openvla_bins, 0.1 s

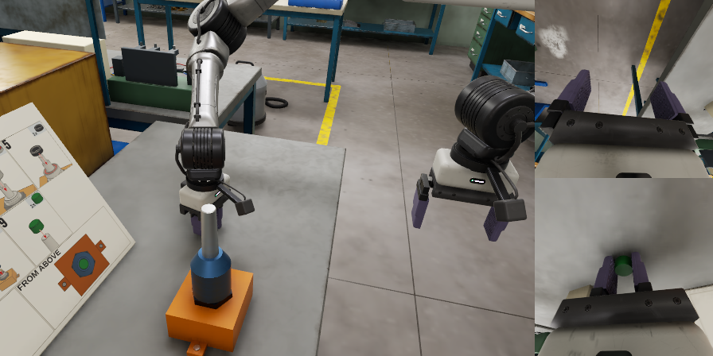R -120 95 786, -4 85 53, -47 45 -76, 25. L 277 63 581, -4 85 53, -97 -16 17, 94. Camera 1319, 4 -85 -53

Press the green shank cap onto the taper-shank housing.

129 121 122 128 126 127 0 128 128 128 128 128 128 255
